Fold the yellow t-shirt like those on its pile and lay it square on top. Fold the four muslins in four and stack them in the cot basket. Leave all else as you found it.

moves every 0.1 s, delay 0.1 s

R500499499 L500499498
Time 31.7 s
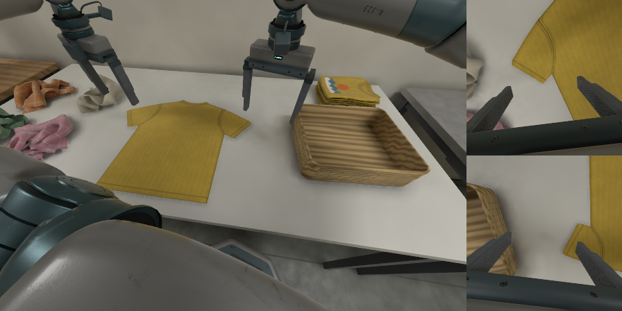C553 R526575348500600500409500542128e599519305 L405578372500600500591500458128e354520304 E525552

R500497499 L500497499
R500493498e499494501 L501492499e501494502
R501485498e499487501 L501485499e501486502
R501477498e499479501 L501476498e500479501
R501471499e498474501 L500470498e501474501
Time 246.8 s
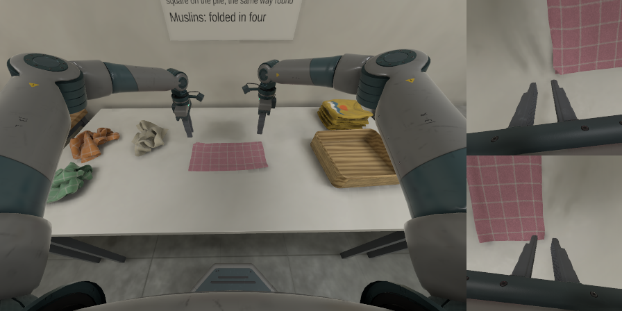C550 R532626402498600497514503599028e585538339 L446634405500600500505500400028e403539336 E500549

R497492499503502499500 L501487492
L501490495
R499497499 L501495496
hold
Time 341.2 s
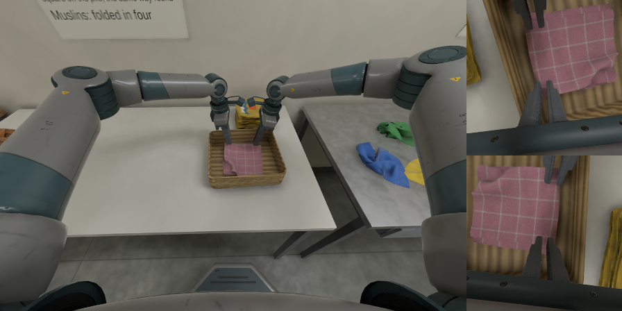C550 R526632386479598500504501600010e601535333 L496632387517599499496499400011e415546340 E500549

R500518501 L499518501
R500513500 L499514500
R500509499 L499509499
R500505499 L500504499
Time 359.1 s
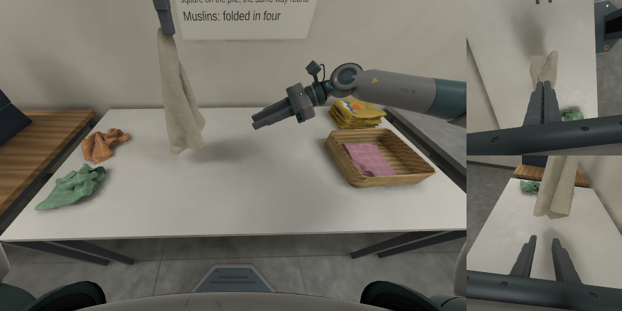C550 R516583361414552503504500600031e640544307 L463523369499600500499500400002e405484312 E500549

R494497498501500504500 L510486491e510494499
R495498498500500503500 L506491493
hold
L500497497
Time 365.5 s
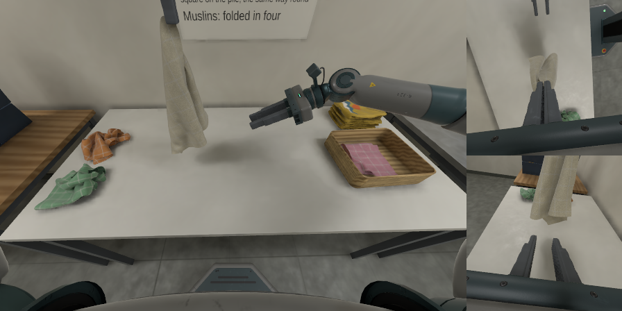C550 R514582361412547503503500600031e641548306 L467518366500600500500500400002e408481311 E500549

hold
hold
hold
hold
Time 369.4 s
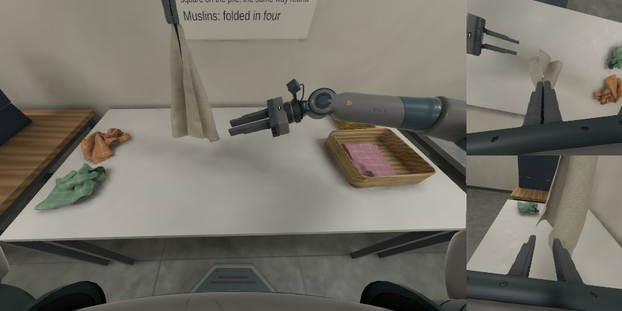C550 R497584356407536507507500600034e635551313 L467518366500600500407500464002e409480311 E500549

R488500496500501502500 L499499499500520500500e501504505
R487501495500501503500 L499499499500521500500
R488500495 L499499498500520500500e502500500
R489501495501500502500 L499499498500517500500e503497498
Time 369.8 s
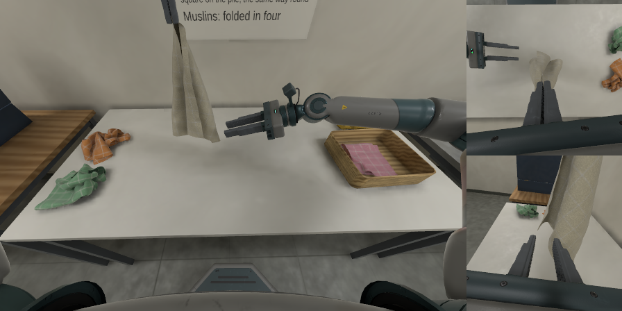C550 R493585354406533508508500600034e634552314 L467518366500600500401500487002e409482311 E500549

R491500496 L499499498500514500500
R493500497500500501500 L500499499500511500500
R494500497500501501500 L500499499500509499500
L499499499500507499500
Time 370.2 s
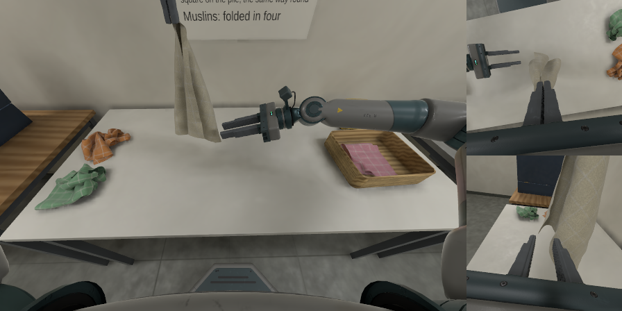C550 R491585354406532508508500600034e632552316 L467518366500600500400500503002e409481311 E500549

R496499498
L499499498500502500500
hold
hold
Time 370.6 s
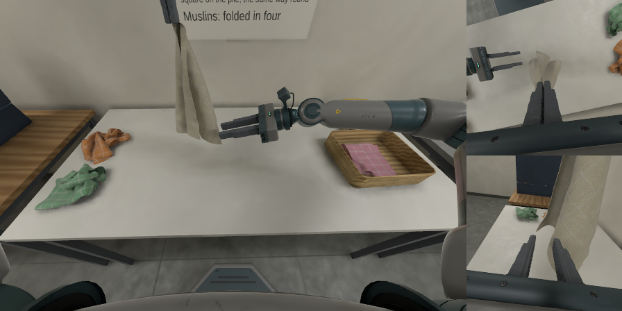C550 R490585353405531509509500600034e631552316 L467518366500600500400500508002e408481311 E500549

hold
hold
hold
hold
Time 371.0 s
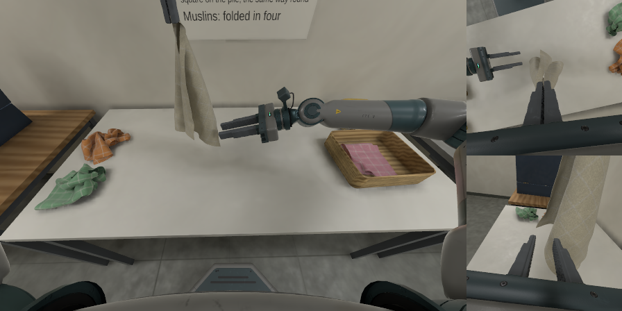C550 R490585353405531509509500600034e631552316 L467518366500600500400500508002e409481311 E500549

hold
hold
hold
hold
hold
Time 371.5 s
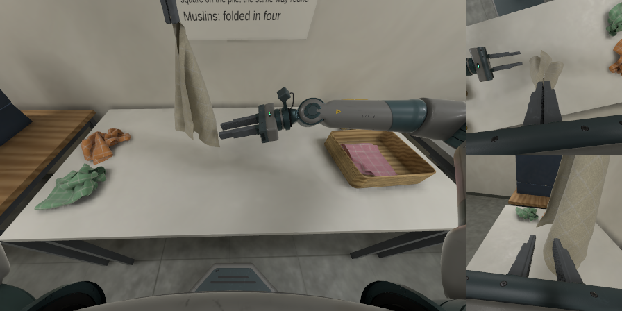C550 R490585353405531509509500600034e631552316 L467518366500600500400500508002e409481311 E500549

hold
hold
hold
hold
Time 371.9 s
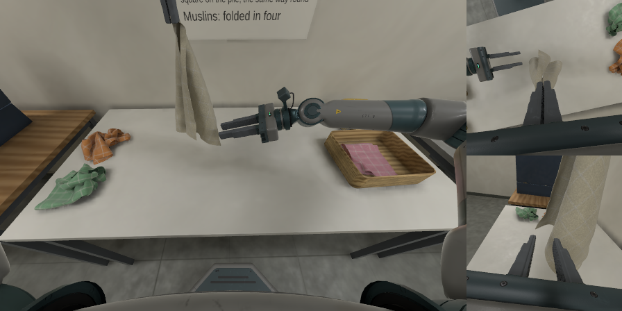C550 R490585353405531509509500600034e631552316 L467518366500600500400500508002e409481311 E500549

hold
hold
hold
hold
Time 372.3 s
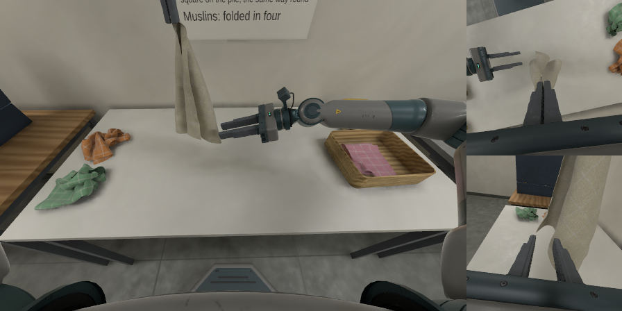C550 R490585353405531509509500600034e631552316 L467518366500600500400500508002e409481311 E500549

hold
hold
hold
hold
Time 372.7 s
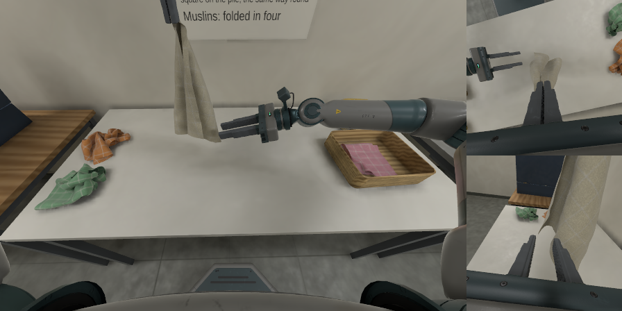C550 R490585353405531509509500600034e631552316 L467518366500600500400500508002e409481311 E500549

hold
R496500498
R491501498
R484503497
R478504497500500500497
R474505496
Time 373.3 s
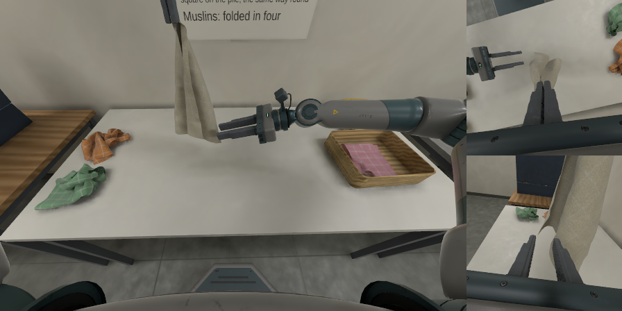C550 R487586353405531509509500600034e629551318 L467518366500600500400500508002e409481311 E500549

R473505496
R473505496
R473505496
R474505496
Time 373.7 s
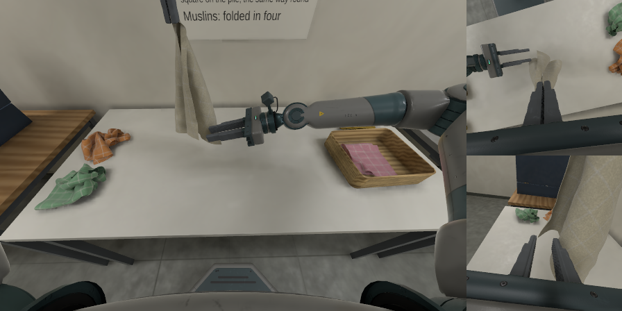C550 R478588352405531508509500600031e622547324 L467518366500600500400500508002e409481311 E500549

R475505497
R480504497
R486503497
hold
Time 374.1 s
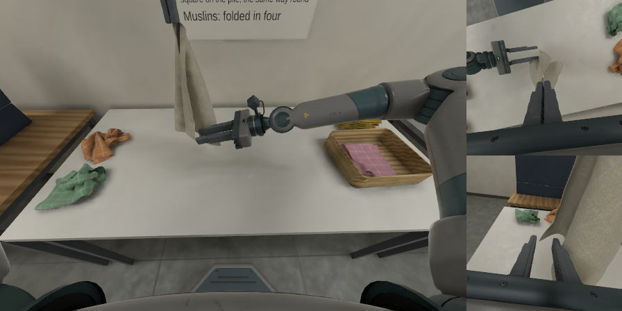C550 R470590352405531508509500600031e613542329 L467518366500600500400500508002e409481311 E500549

hold
hold
hold
R499499499
